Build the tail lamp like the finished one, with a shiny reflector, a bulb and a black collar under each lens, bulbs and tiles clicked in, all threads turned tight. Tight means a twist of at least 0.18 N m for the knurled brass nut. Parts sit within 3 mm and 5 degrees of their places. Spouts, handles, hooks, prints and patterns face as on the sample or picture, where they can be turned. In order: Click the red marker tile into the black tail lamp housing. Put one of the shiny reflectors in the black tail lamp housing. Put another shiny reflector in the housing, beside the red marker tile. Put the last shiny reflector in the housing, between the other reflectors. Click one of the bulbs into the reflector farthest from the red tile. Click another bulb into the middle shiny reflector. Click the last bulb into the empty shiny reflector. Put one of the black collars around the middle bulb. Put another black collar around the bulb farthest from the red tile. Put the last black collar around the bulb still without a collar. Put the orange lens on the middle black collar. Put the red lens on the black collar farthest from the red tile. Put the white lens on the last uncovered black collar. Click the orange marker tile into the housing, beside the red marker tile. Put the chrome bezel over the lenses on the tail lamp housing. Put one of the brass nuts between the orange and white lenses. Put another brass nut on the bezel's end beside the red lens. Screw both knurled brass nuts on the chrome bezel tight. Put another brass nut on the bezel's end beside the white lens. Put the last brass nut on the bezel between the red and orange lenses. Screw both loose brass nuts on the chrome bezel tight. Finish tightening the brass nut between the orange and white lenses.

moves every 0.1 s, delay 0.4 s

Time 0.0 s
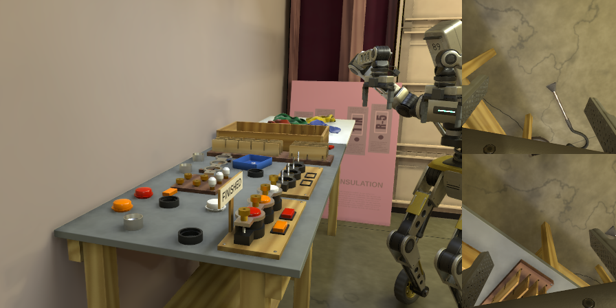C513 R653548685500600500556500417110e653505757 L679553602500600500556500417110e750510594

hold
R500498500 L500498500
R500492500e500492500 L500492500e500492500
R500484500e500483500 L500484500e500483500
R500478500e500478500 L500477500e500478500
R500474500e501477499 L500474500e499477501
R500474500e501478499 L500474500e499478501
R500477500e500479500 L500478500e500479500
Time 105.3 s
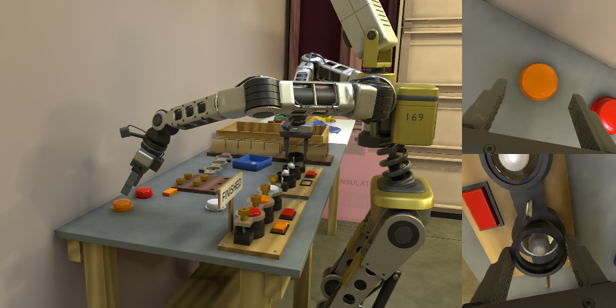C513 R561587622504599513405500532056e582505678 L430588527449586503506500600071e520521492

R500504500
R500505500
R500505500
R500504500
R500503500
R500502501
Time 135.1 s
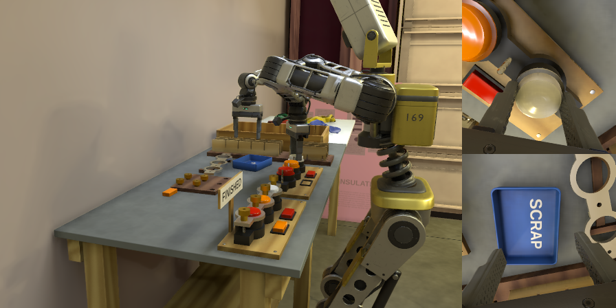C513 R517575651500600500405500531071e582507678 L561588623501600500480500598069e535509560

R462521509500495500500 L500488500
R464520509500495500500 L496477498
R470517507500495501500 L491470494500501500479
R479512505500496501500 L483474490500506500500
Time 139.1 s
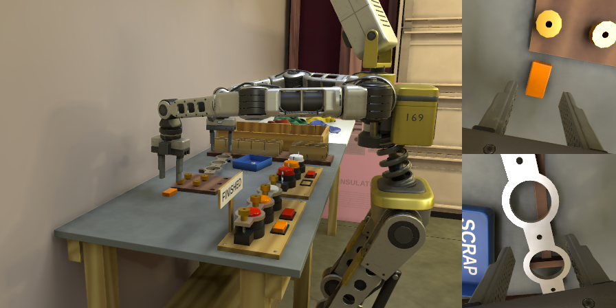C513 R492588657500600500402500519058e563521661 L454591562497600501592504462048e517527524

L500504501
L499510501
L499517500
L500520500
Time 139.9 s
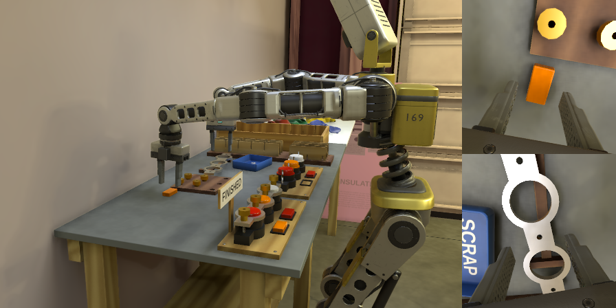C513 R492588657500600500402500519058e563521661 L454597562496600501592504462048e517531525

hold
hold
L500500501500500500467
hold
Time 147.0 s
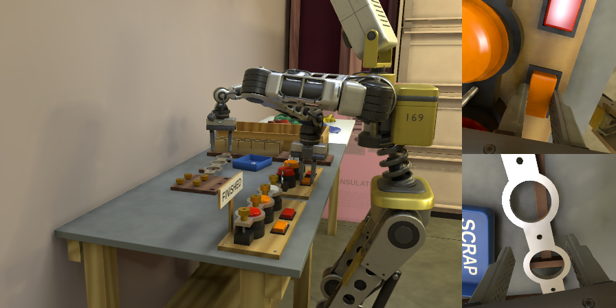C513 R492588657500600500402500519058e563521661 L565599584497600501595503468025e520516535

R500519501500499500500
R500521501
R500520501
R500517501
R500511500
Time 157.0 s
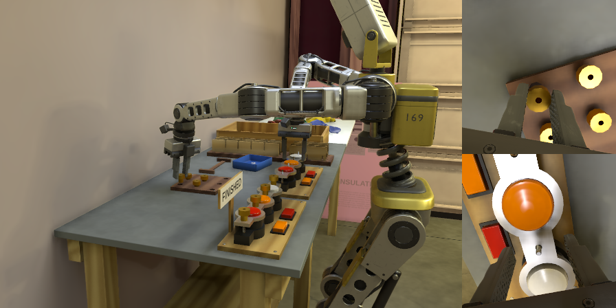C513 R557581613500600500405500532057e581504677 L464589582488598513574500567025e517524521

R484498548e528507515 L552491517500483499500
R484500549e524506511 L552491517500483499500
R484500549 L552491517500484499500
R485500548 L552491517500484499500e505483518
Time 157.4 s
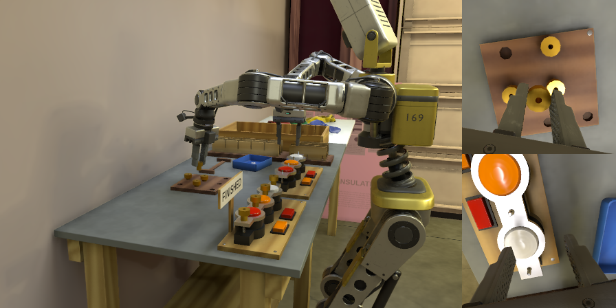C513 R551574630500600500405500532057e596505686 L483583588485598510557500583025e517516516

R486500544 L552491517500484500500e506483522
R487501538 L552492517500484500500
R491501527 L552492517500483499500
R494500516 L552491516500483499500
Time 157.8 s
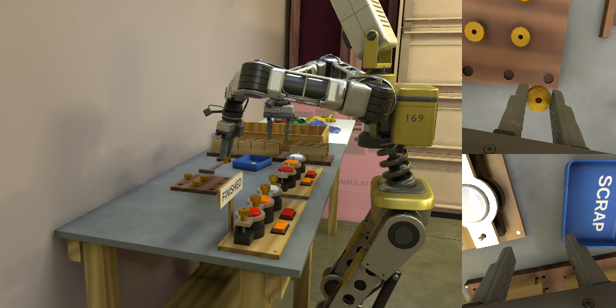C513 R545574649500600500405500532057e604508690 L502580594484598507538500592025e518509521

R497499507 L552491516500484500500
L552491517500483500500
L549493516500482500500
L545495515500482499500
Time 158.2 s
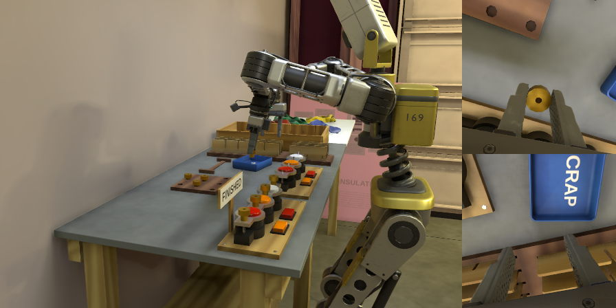C513 R540574663500600500405500532057e606510691 L527576602483598502512500599025e522504533

L539500512500487499500
L532505510500493500500
L519510506500497500500
L507511503
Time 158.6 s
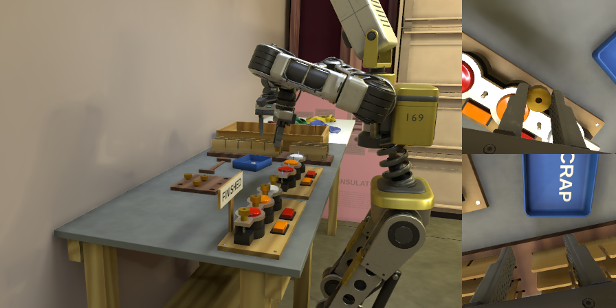C513 R540574664500600500405500532057e606510691 L546573608482598498490500600025e529500547

L500508500
hold
hold
hold
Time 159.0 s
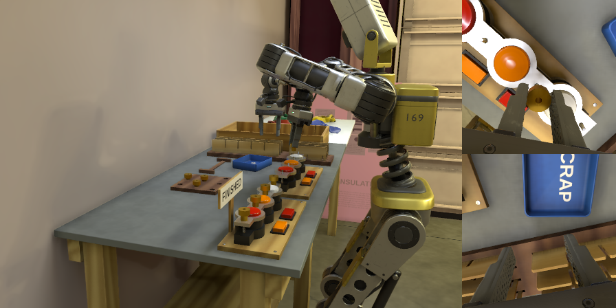C513 R540574664500600500405500532057e606510691 L557575612483598496480501598025e532501554

L499501500
L499503500
L499505500
L500504500
L500504500
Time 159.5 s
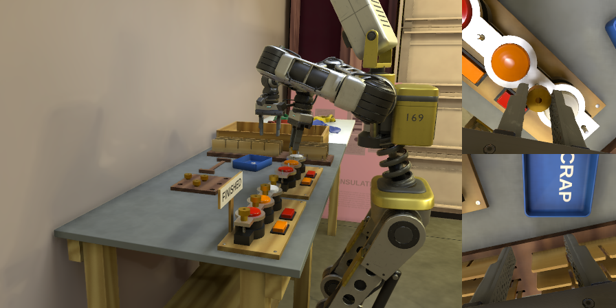C513 R540574664500600500405500532057e606510691 L557577612483598496480500598025e532502554

L500504499
L500505499
L500505500
L500505500
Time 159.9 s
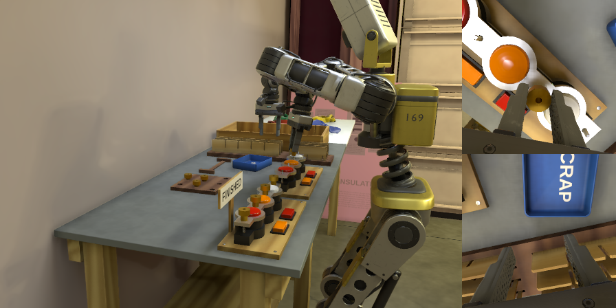C513 R540574664500600500405500532057e606510691 L557579612483598496480500598025e532503554

L500504500
L500504500
L500504500
L500504500
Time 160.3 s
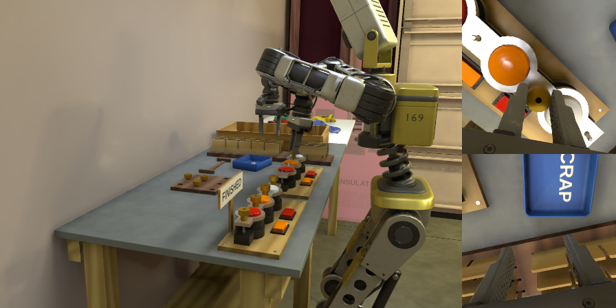C513 R540574664500600500405500532057e606510691 L557581611483599496480500598025e532504554

hold
L500500500
hold
hold
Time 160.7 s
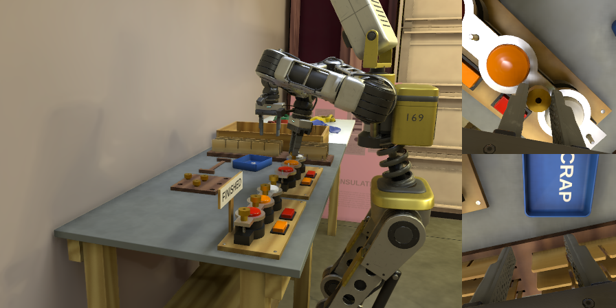C513 R540574664500600500405500532057e606509691 L557582611483598496480500598025e532504554

hold
hold
hold
L500500500500500500522
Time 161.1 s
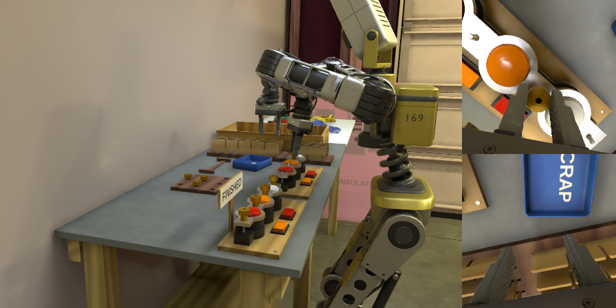C513 R540574664500600500405500532057e606510691 L557582611483598496480500598025e532504554

hold
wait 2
L500499500
L500493500
L497487500
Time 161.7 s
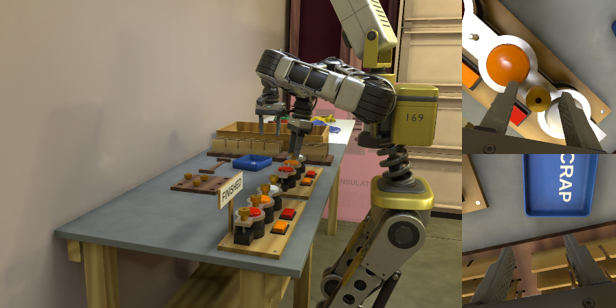C513 R540574664500600500405500532057e606510691 L557582611483598496480500598047e532504554

L487485495500499500500
L474487488500497499503
L462494482501493498500
L454502479501490497500
L450507478501490496500
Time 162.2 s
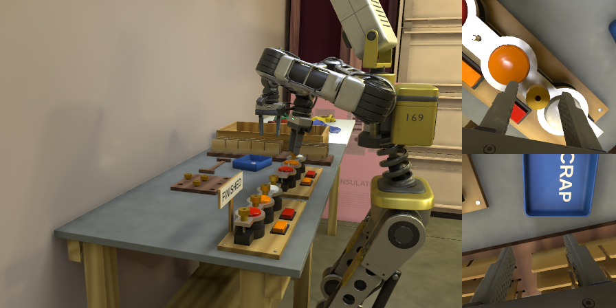C513 R540574664500600500405500532057e606510691 L555578611483598496480500598047e531502552

L449508478501490497500
L450509477501490497500
L450509477501491498500
L450509478501491498500
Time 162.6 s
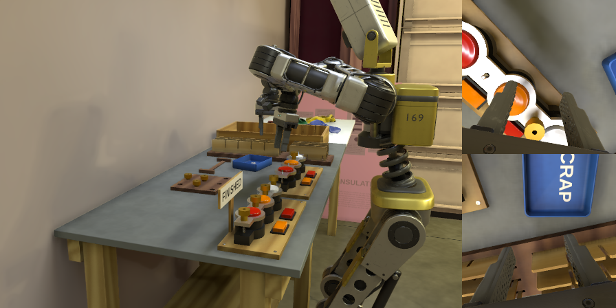C513 R540574664500600500405500532057e606510691 L536577602488599496468500595050e524503538

L450509478501491498500
L450509478501491497500
L450508478501491498500
L450508478502491498500
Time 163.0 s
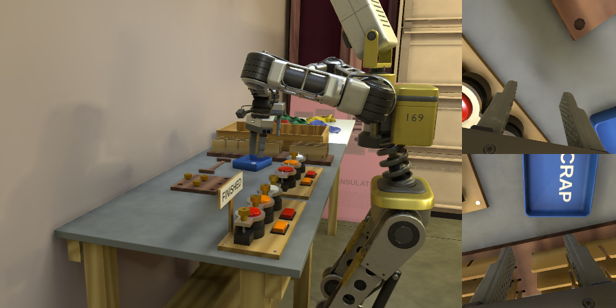C513 R540574664500600500405500532057e606510691 L517580594492600496457500590050e519508525

L451508478502491498500
L454508480502492498500
L459507483501493499500
L470505487501494499500
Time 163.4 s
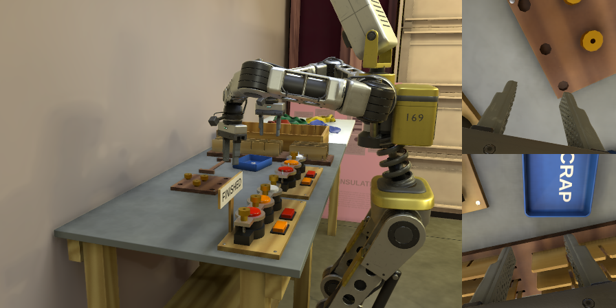C513 R540574664500600500405500532057e606510691 L496584584496600497445501583050e517514518

L481503492
L491501497
hold
L500500500500499500500
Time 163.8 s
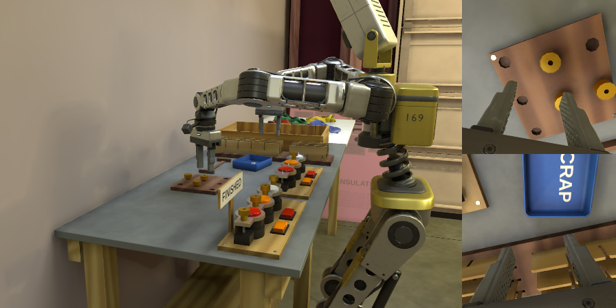C513 R540574664500600500405500532057e606510691 L476588575500600499435501576050e517519518

L500500500
hold
L500501500
L500505500
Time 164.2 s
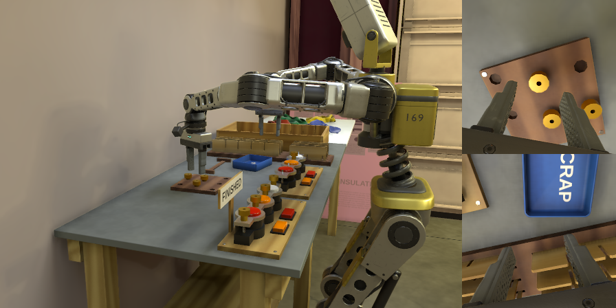C513 R540574664500600500405500532057e606510691 L474588575500600500434500575050e517520518

L500510500
L500515501
L501518501
L501518500
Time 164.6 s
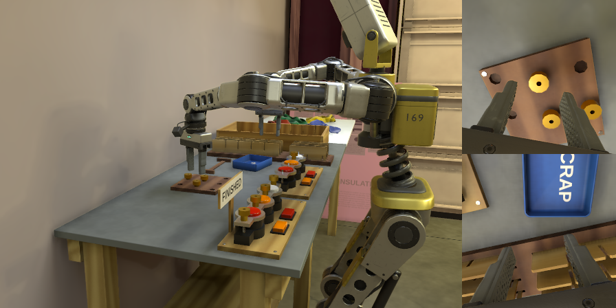C513 R540574664500600500405500532057e606510691 L474589575501600500434501575050e517520518

L500515500
L500510500
hold
hold
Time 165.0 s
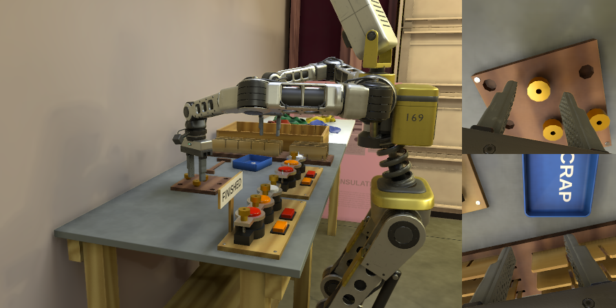C513 R540574664500600500405500532057e606510691 L474596575501600500434501575050e517524519

L500500500500500501472
hold
L499500500500500500500
hold
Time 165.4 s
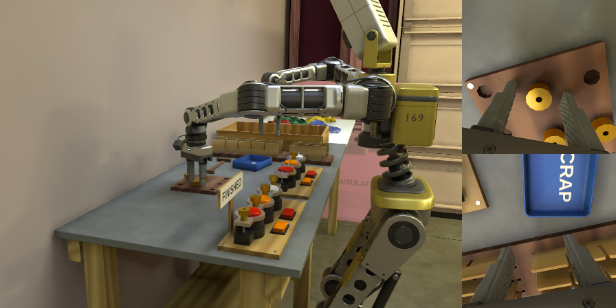C513 R540574664500600500405500532057e606510691 L474598575501600500434501575050e517525520

L500500500
hold
hold
L500494500
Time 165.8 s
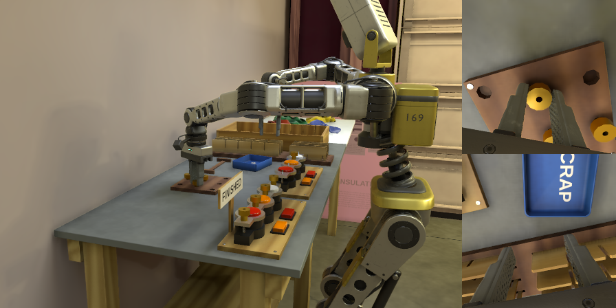C513 R540574664500600500405500532057e606510691 L474598575500600500434500575025e517525520

L502487500
L513480498
L527477496
L539478495e502476474
L547481495
L551483494
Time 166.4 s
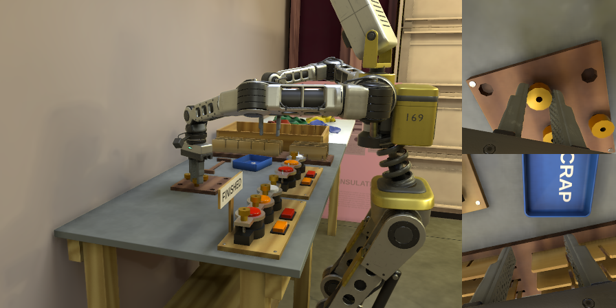C513 R540574664500600500405500532057e606510691 L475595575500600500434500575025e516522517

L552484494
L552485494
L552485494
L552485494
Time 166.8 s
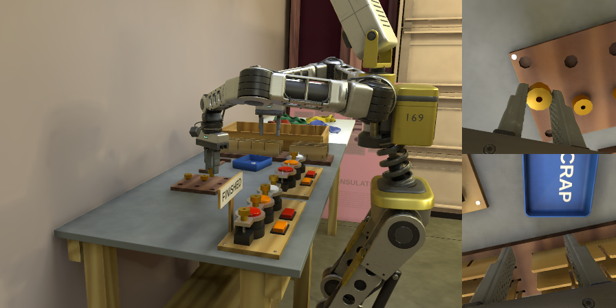C513 R540574664500600500405500532057e606510691 L492586573499600500434500575025e518513506

L552485494
L551486494e505484496
L550488494
L545494495
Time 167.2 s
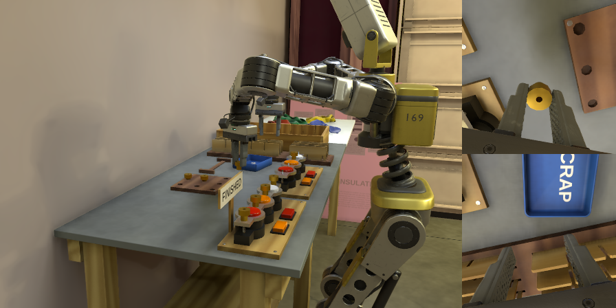C513 R540574664500600500405500532057e606510691 L514580570499600500434500575025e520507500

L536501496
L520507498
L507510500
L501508500
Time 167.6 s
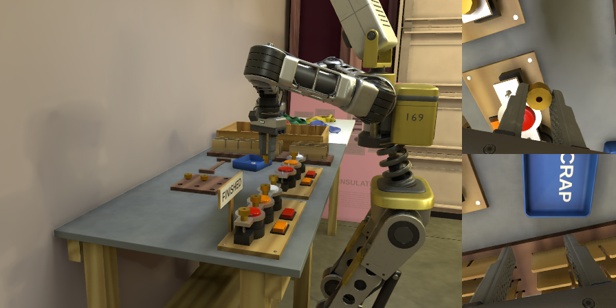C513 R540574664500600500405500532057e606509691 L537574567499600500434500575025e522501499

hold
hold
hold
L500501500
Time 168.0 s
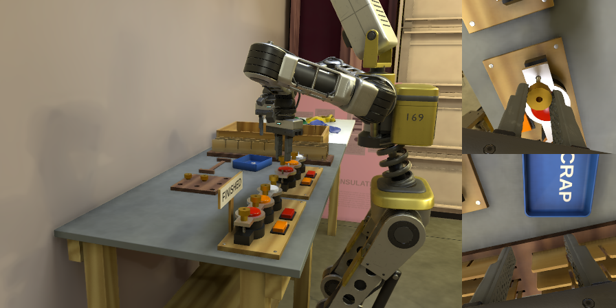C513 R540574664500600500405500532057e606509691 L542577567500600500434500575025e521502501

L500503499
L500504499
L500504500
L500504500
L500504500
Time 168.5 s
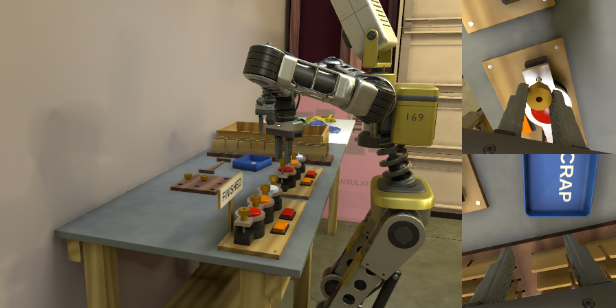C513 R540574664500600500405500532057e606509691 L542578566500600500434500575025e521503501

L500504500
L500505500
L500505500
L500504500
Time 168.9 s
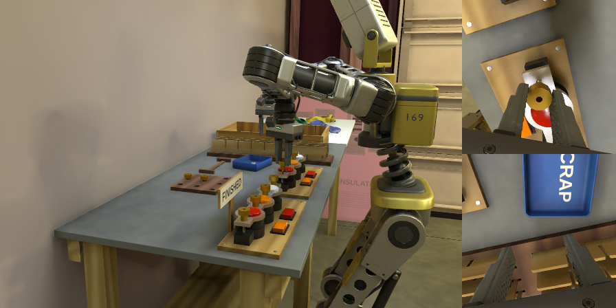C513 R540574664500600500405500532057e606509691 L542580566500600500434500575025e521504501

L500504500
L500504500
L500503500
hold
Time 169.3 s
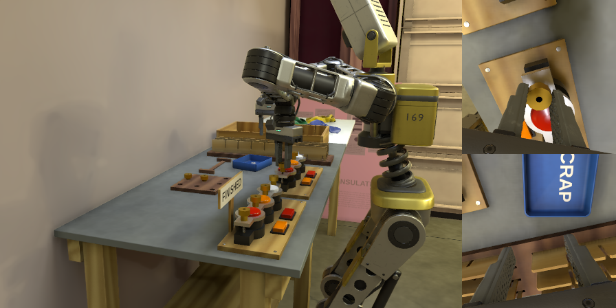C513 R540574664500600500405500532057e606509691 L542582566500600500434500575025e520505501

hold
R502500494500498500486
R504500487500496500500
R508500475500493500500
R512500463500490500500
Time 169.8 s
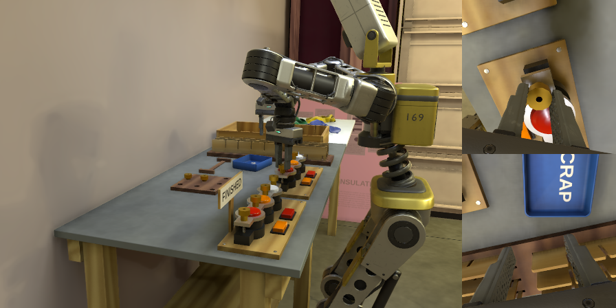C513 R540574664500600500405500532057e606509691 L542582566500600500434500575025e520505502

R515500454500487500500
R516501451500486500500
R517501449500485499500e478491490
R517501449499485499500e475489487
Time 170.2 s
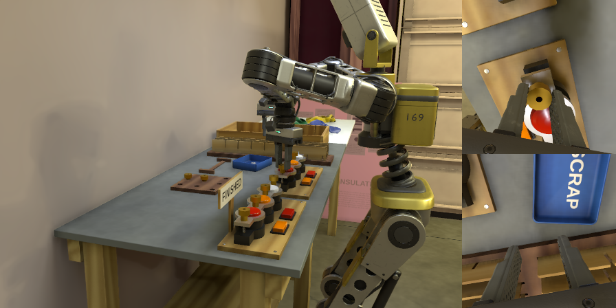C513 R543574656500600500403500524043e605509690 L542582566500600500434500575025e520505502

R516502450499484500500e472490484 L500503500500500500500
R516503452499483500500e470492482
R514505457500487500500
R511508465500492500500
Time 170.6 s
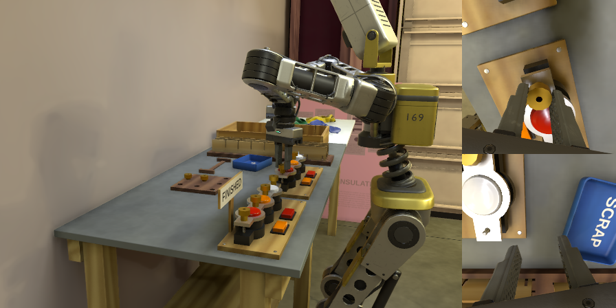C513 R550574635500600501400500503043e596505686 L542582566500600500434500575025e520505502

R507511479499496500500
R503513490
R501513497
R500511499
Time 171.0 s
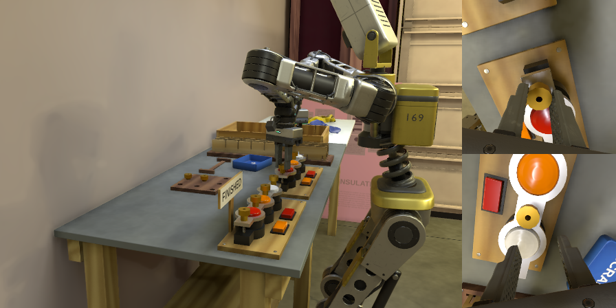C513 R557577614500600501402500482043e583502678 L542582566500600500434500575025e520505502

hold
R500502501
hold
hold
